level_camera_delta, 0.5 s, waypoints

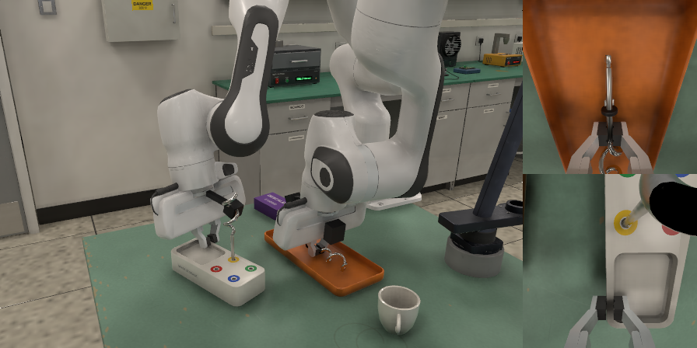R -105 428 779, 19 97 -18, -68 0 -74, 8. L 110 457 791, -5 99 9, 85 0 52, 5. Camera 477, 0 35 94, 100 1 0

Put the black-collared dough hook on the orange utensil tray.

R500498500500500500517 L500499500500500500517
